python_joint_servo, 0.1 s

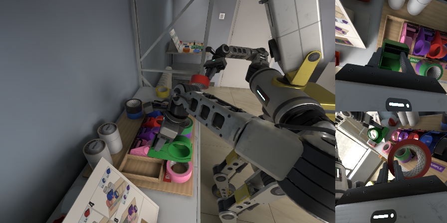R joints 88 115 -73 141 145 -51 -23, 287 -223 277, 40 79 -46, 72 -58 -38, 17. L joints 125 46 -116 110 93 -70 58, 486 188 208, 38 -2 -92, -6 -100 0, 49. Torso joints 450. Base. Camera 421 546 605, 8 -80 -59, -99 -11 1
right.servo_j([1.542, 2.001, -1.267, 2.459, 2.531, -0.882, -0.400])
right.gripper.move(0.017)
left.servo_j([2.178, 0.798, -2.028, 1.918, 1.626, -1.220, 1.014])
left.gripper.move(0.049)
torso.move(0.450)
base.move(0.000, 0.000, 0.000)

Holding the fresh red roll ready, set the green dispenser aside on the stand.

right.servo_j([1.544, 2.003, -1.264, 2.459, 2.532, -0.883, -0.399])
right.gripper.move(0.000)
left.servo_j([2.234, 0.787, -2.006, 2.073, 1.642, -1.253, 1.172])
left.gripper.move(0.030)
torso.move(0.449)
